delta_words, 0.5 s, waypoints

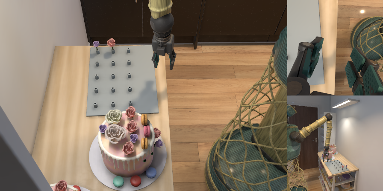R 87 1037 951, 9 100 3, 97 -8 -25, 55. Camera 1169, 0 80 60, 100 0 0

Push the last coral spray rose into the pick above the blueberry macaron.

R left 96 up 6 away 82 tipnear 2 cw 5
